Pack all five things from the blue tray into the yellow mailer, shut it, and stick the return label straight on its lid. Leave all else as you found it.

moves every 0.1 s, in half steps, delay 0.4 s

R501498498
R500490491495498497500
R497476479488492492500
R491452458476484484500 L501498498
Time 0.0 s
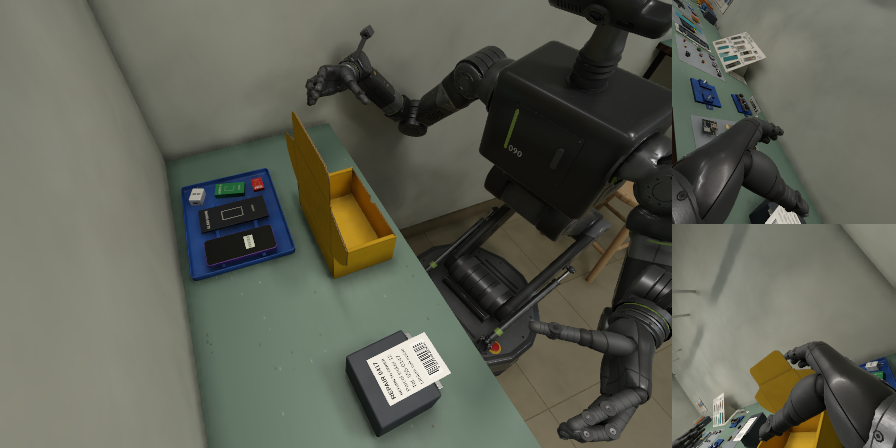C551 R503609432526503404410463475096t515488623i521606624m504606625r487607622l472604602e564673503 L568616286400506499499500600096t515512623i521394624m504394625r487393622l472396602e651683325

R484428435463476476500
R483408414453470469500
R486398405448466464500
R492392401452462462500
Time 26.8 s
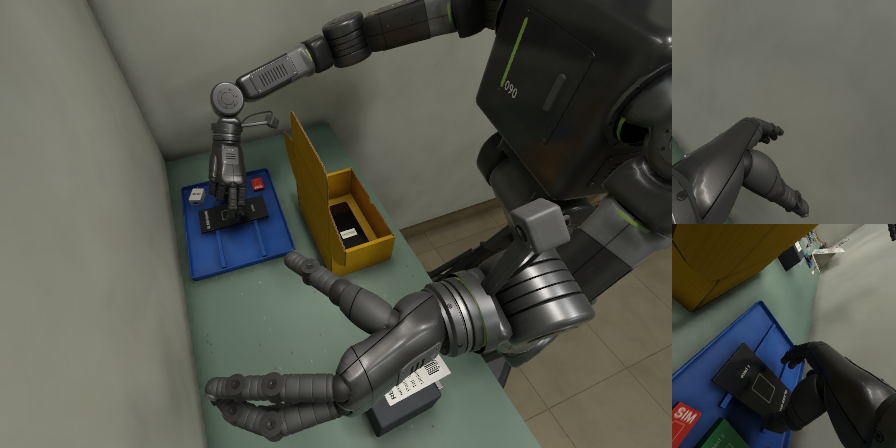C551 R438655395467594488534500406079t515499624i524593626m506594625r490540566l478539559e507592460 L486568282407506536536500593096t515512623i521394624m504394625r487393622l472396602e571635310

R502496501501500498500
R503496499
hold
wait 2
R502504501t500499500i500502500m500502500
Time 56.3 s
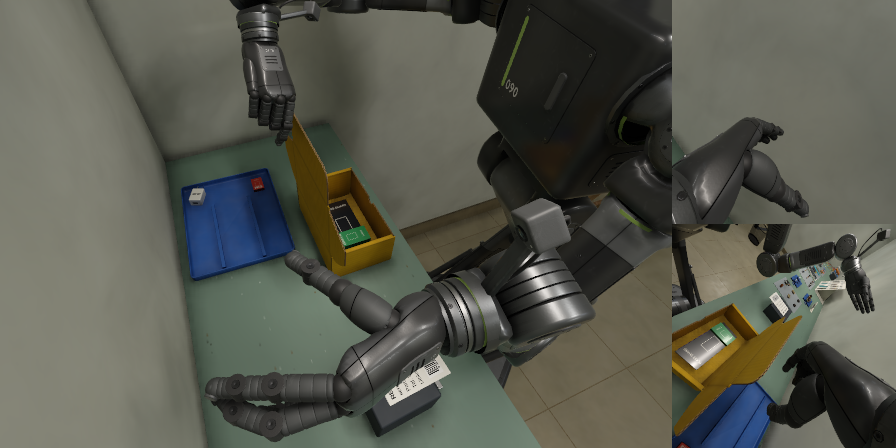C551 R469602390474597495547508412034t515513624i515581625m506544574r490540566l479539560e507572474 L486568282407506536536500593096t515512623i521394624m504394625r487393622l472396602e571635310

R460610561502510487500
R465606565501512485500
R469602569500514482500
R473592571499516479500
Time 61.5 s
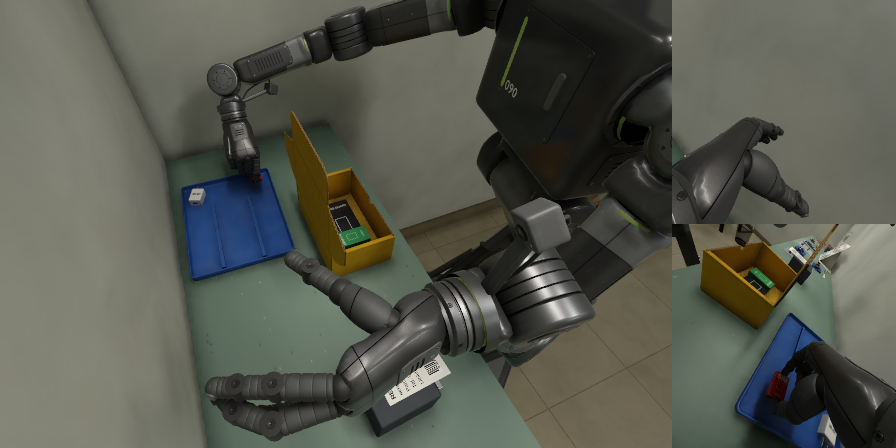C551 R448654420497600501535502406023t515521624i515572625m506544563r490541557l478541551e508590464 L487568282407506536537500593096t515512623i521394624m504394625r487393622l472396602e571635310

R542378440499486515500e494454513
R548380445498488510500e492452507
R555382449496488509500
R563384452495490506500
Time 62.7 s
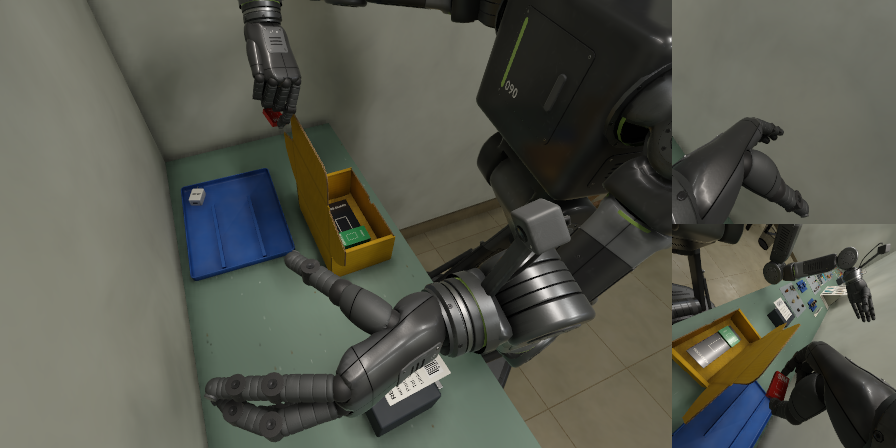C551 R476591389473596497552511415023t515521624i515572625m506545563r490543556l478542551e506567474 L486568282407506536536500593096t515512623i521394624m504394625r487393622l472396602e571635310

R567610481503514488500e509546504
R555620482502516486500
R545626484501518485500
R539626483499518484500
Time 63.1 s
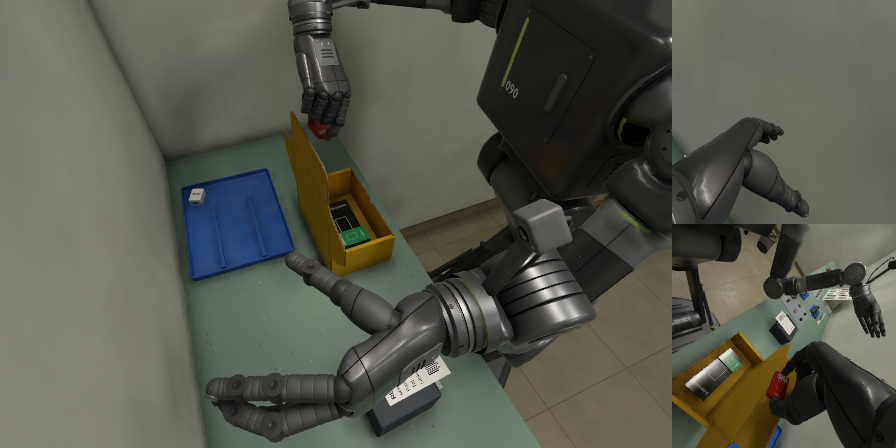C551 R497599382477597500549512413023t515521624i515572625m506545563r490543556l478542551e507569474 L487568282407506536537500593096t515512623i521394624m504394625r487393622l472396602e571635310

R535624483496520480500
R528614482494520480500
R522590486493516483500
R515560492494510488500
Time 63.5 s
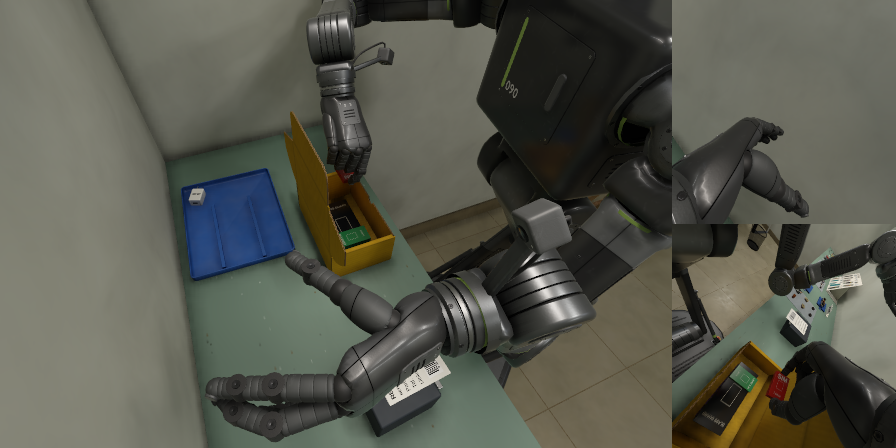C551 R507623379487599504539509408023t515521624i515572625m506545563r490543556l478542551e509581474 L487568282407506536537500593096t515512623i521394624m504394625r487393622l472396602e571635310

R506528496496506494500
R503510499
hold
hold
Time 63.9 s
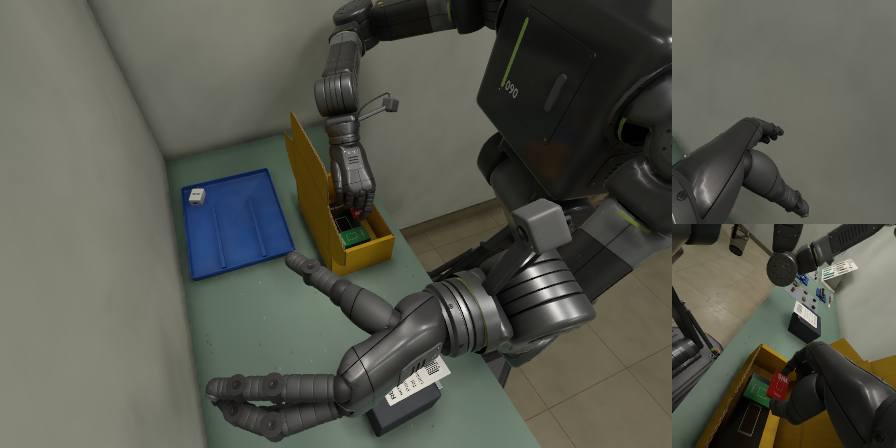C551 R511640376498600501530501405023t515521624i515572625m506545563r490543556l478542551e513590474 L487568282407506536536500593096t515512623i521394624m504394625r487393622l472396602e571635310

hold
R500508500499506502500
R500522500500514500500
R502544501500522500500e514516509
R502558501500526500500
R501560503500520500500
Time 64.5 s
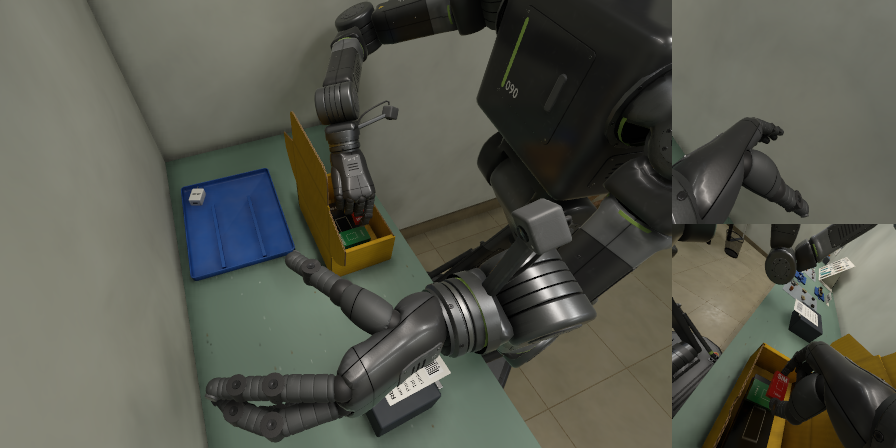C551 R512643376500600500529500404023t515521624i515572625m506545563r490543556l478542551e514593474 L487568282407506536536500593096t515512623i521394624m504394625r487393622l472396602e571635310

R502552501500510500500
R502536501499504502500
R500520500
hold
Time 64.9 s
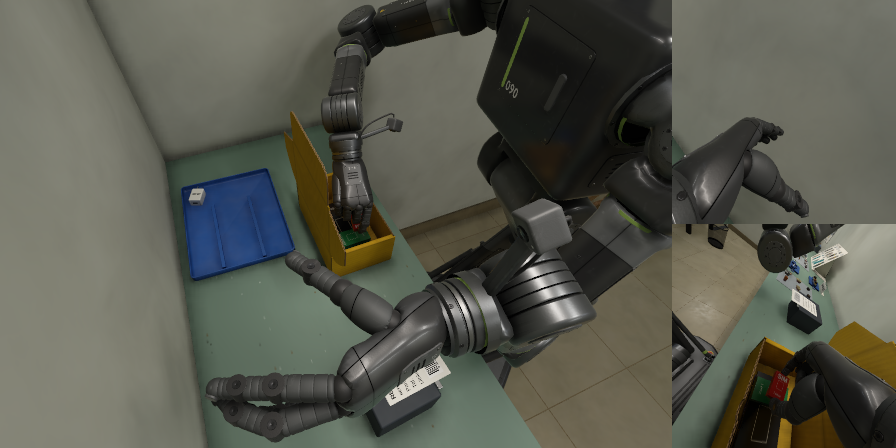C551 R512650376500600500517500401023t515521624i515572625m506545563r490543556l478542551e516596475 L487568282407506536537500593096t515512623i521394624m504394625r487393622l472396602e571635310

R500500500
hold
hold
Rt500506499i501494499
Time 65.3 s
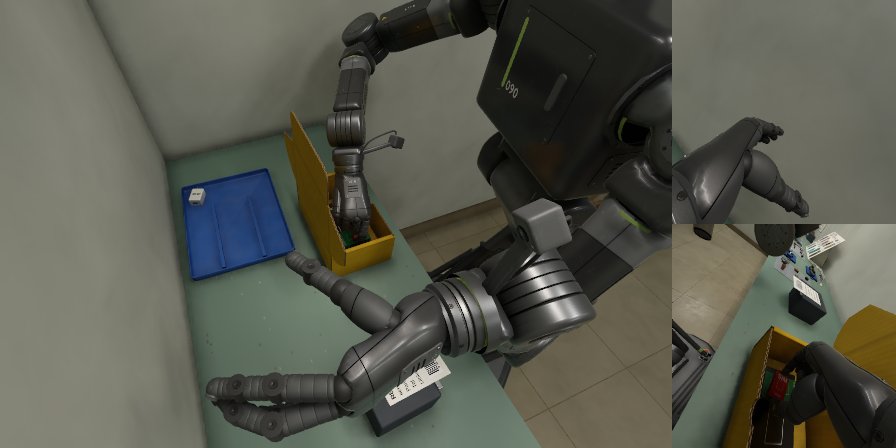C551 R512658376500600500512500401023t515521624i515572625m506545563r490543556l478542551e519600475 L487568282407506536536500593096t515512623i521394624m504394625r487393622l472396602e571635310

Rt500501500i500500501
Rt500499500i500501500
Rt500498500i500502500
Rt500498500i500502499
Rt500497500i500502500
Rt500494500i500506500m500499504r500498503l500499501
Rt500495500m500499506r500499503l501498505
Rr500498507l500499504
Rm500500506r500500504l500499503
Rm500500506r500499502l500500502
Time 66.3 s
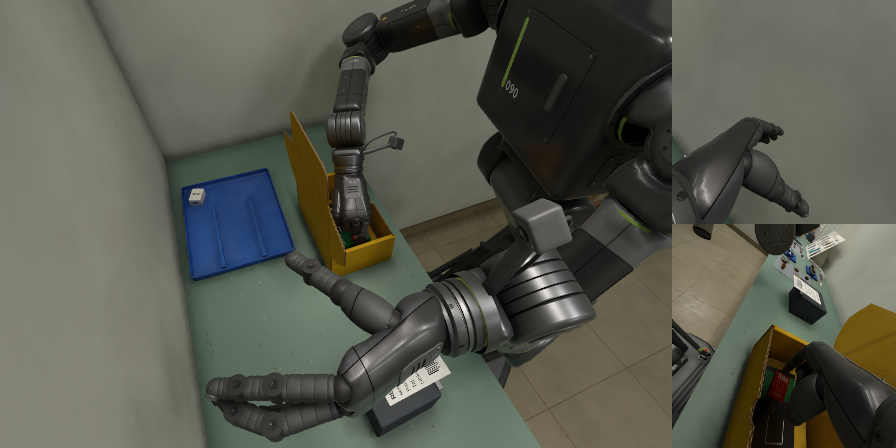C551 R512659376500600500512500401028t515518624i515575625m506545563r490543556l478542551e519600475 L487568282407506536537500593096t515512623i521394624m504394625r487393622l472396602e571635310

Rr500500502
Rm500500503l501500502
Rr500500502
Rr500500502l500500502
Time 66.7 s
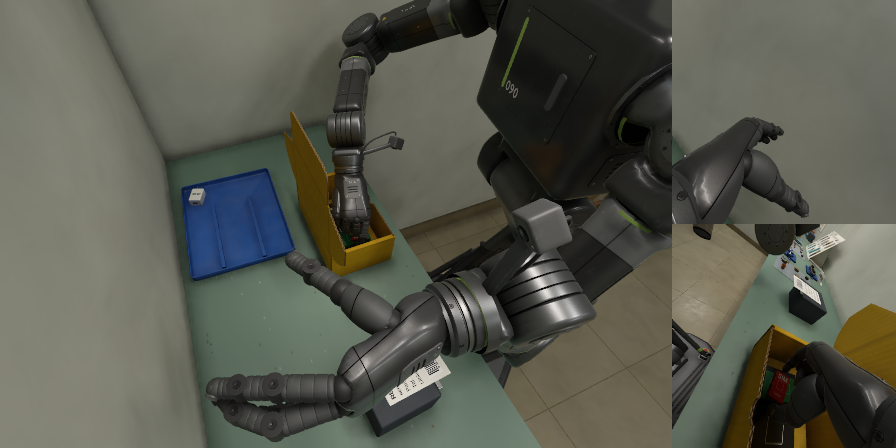C551 R512659376500600500512500401034t515513624i515581625m506544569r490541562l478540555e519600475 L487568282407506536536500593096t515512623i521394624m504394625r487393622l472396602e571635310

hold
R502494501
R502490501r500499501
R502476501500498500500l501499501
R500456500500492500500
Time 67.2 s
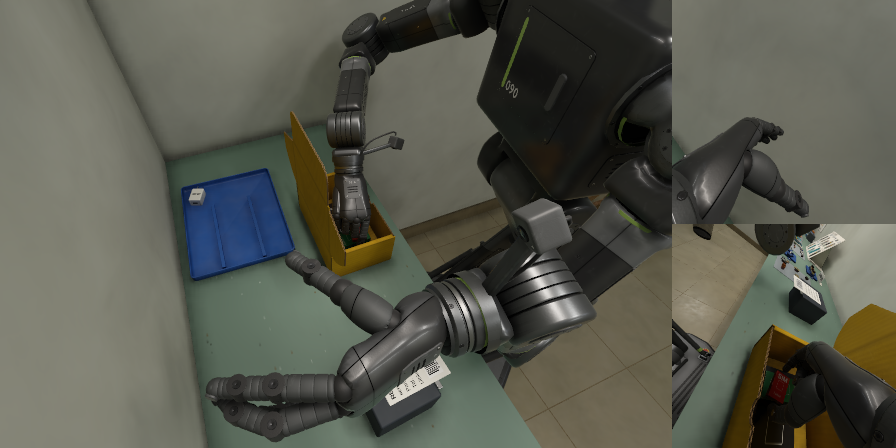C551 R512659376500600500512500401035t515513624i515581625m506543574r490541565l478540558e519600475 L487568282407506536536500593096t515512623i521394624m504394625r487393622l472396602e571635310

R501432498499486502500
R503410495498480504500
R504392491496480509500
R505376485492488516500
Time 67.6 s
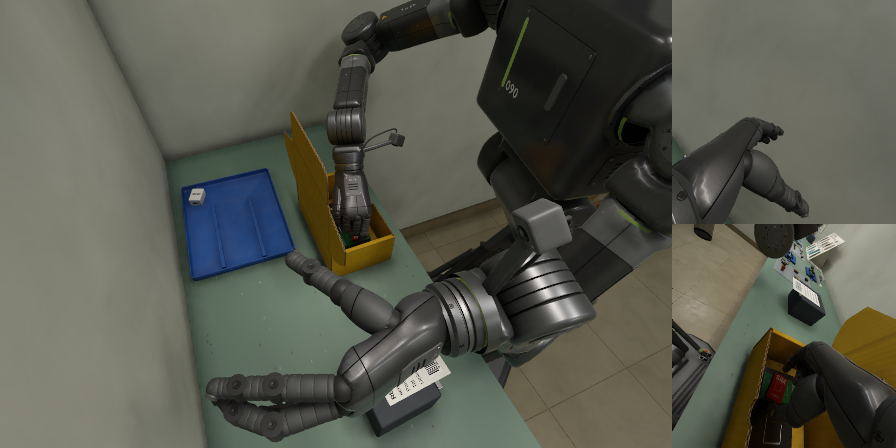C551 R512655376500600500514500401035t515513624i515581625m506543574r490540566l479539560e518598476 L487568282407506536536500593096t515512623i521394624m504394625r487393622l472396602e571635310

R501370483490498522500e476446500
R495368482489508523500e475442497
R483368485488514525500
R471368491490520526500
